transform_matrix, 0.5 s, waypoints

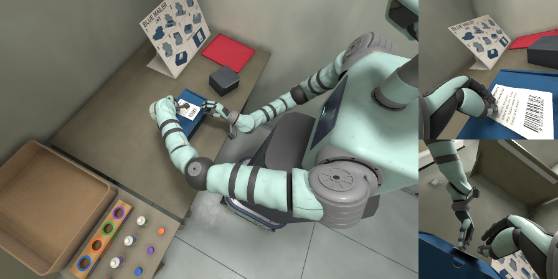R 482 -6 864, 89 22 -41, 44 -15 88, 10, tips 13 28 105, 18 50 105, 3 50 105. L 597 24 838, -22 -30 -93, -79 61 -1, 3, tips 13 -32 104, 18 -47 105, 4 -47 105. Base. Camera 272 418 1574, 16 -40 -91, -89 -46 5
right matrix: -0.133 0.444 0.886 0.482 0.964 -0.151 0.220 -0.006 0.231 0.883 -0.407 0.864; gripper: 0.010; thumb: 0.013 0.028 0.105; index: 0.018 0.050 0.105; middle: 0.003 0.050 0.105
left matrix: -0.569 -0.792 -0.220 0.597 -0.734 0.610 -0.299 0.024 0.371 -0.009 -0.928 0.838; gripper: 0.003; thumb: 0.013 -0.032 0.104; index: 0.018 -0.047 0.105; middle: 0.004 -0.047 0.105
base: 0.000 0.000 0.000

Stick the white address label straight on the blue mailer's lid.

right matrix: -0.294 0.613 0.734 0.484 0.951 0.111 0.289 -0.007 0.096 0.783 -0.615 0.873; gripper: 0.000; thumb: 0.014 0.041 0.100; index: 0.017 0.042 0.102; middle: 0.004 0.047 0.103
left matrix: -0.567 -0.791 -0.229 0.596 -0.734 0.611 -0.296 0.024 0.374 0.000 -0.927 0.830; gripper: 0.013; thumb: 0.013 -0.031 0.104; middle: 0.003 -0.066 0.112
